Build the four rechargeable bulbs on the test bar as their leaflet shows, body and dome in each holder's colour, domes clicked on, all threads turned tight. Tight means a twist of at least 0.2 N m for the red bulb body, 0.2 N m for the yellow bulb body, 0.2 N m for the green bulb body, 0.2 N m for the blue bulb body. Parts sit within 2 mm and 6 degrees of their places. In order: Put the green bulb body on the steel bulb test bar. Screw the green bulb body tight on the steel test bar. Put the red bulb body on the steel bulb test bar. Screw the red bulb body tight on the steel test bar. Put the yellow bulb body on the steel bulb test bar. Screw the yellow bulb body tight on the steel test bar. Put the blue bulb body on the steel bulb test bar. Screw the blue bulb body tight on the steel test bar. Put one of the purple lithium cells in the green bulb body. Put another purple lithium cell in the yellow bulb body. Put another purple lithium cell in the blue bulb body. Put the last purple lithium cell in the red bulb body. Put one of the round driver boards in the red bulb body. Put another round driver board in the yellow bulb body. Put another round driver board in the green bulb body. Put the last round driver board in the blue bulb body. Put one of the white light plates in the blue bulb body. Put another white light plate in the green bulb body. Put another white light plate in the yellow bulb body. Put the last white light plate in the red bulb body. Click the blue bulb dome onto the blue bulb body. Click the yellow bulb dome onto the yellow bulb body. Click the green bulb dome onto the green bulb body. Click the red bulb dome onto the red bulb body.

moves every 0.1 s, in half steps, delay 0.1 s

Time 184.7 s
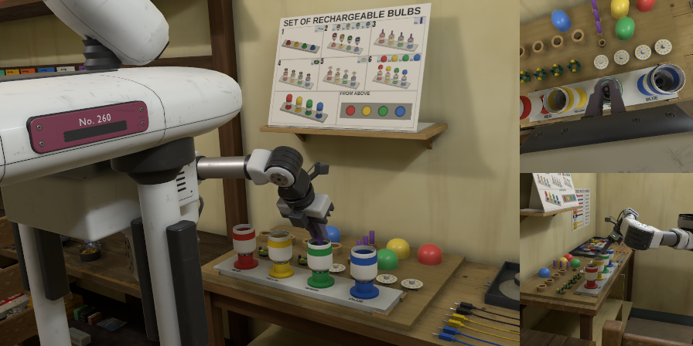C513 R527609534534582546581500441013e425569543

R500534500
R501536503499500502506
R501532503
R501526503
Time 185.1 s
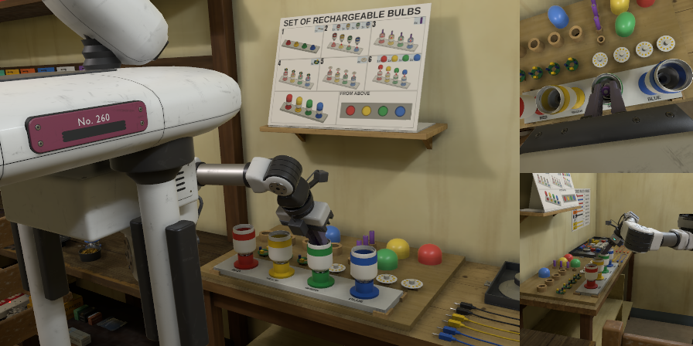C513 R526613534534581547580500441014e424571543

hold
hold
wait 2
R503494503
R504476502
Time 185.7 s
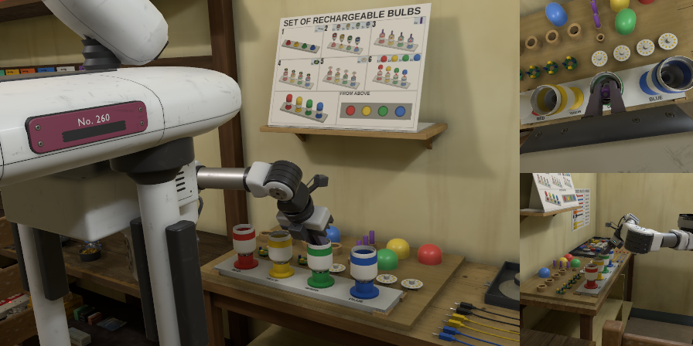C513 R526615534534581547580500441013e424572543

R502458501
R500452500
R501452503
R503458508497500501500
